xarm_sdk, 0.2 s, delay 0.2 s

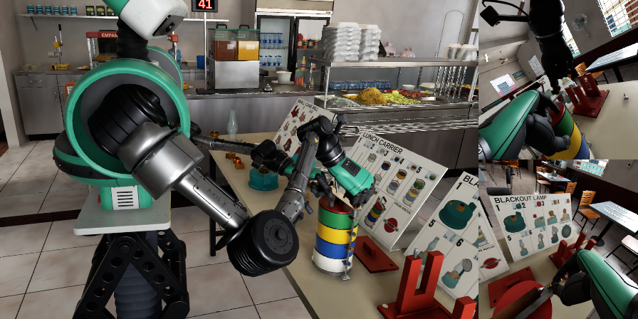R 522 -57 242, 25 31 -92, 66 -75 -8, 0, tips 14 41 122, 17 53 124, 7 45 63, -10 42 56, -22 41 51. L 456 10 195, 30 -45 -84, -72 47 -51, 29, tips 15 -16 125, 15 -78 125, 6 -43 74, -10 -41 66, -22 -39 59. Base. Camera 84 -799 646, 17 92 -35, 98 -17 2
right.set_servo_cartesian([522.0, -56.8, 242.1, -175.0, -22.9, 39.3])
right.set_gripper_position(0)
right.move_thumb(13.6, 40.8, 122.2)
right.move_index(16.9, 53.2, 123.7)
right.move_middle(6.6, 45.5, 62.6)
right.move_ring(-10.1, 42.5, 56.1)
right.move_little(-21.8, 41.4, 51.0)
left.set_servo_cartesian([455.9, 10.3, 195.4, -148.7, -10.2, -129.4])
left.set_gripper_position(259)
left.move_thumb(14.7, -16.3, 124.5)
left.move_index(15.4, -77.7, 125.4)
left.move_middle(6.3, -43.3, 73.9)
left.move_ring(-9.8, -40.6, 65.9)
left.move_little(-21.5, -39.4, 59.0)
base.move(0.0, 0.0, 0.0)

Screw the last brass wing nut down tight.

right.set_servo_cartesian([523.1, -56.4, 242.2, -176.7, -19.0, 54.8])
right.set_gripper_position(26)
right.move_thumb(14.6, 32.3, 124.3)
right.move_index(14.9, 60.6, 125.4)
right.move_middle(6.6, 43.4, 72.8)
right.move_ring(-10.1, 40.5, 62.3)
right.move_little(-22.0, 40.4, 56.7)
left.set_servo_cartesian([455.6, 11.8, 184.4, -150.7, -10.5, -129.0])
left.set_gripper_position(131)
left.move_thumb(14.7, -16.2, 124.5)
left.move_index(15.4, -62.7, 123.4)
left.move_middle(6.2, -43.4, 74.0)
left.move_ring(-9.8, -40.6, 65.5)
left.move_little(-21.3, -39.4, 58.4)
base.move(-0.1, 0.1, 0.0)
